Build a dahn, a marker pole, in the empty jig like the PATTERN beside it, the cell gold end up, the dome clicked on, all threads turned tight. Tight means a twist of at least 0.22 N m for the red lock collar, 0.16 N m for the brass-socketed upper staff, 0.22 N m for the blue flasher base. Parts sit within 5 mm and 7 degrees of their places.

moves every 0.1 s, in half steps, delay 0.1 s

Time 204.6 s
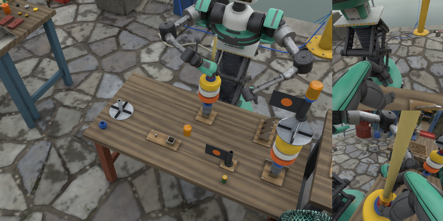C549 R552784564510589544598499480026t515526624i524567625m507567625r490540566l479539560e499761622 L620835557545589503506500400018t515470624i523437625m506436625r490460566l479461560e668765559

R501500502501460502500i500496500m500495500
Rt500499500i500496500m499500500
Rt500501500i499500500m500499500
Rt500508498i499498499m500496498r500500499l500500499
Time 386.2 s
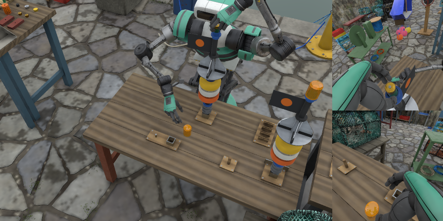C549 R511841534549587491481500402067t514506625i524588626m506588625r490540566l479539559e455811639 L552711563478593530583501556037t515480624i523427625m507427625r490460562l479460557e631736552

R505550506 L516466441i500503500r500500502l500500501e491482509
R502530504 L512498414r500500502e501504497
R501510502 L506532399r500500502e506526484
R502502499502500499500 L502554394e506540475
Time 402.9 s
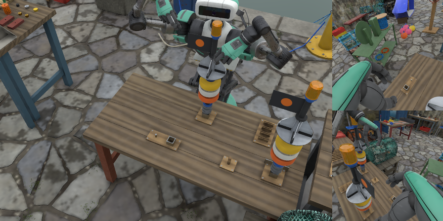C549 R505720587549587504508500400084t515497625i524596626m507596626r490540566l479539559e450752639 L554725519478593530583501556035t515478624i524429625m507428625r490460566l478461559e629745546

done
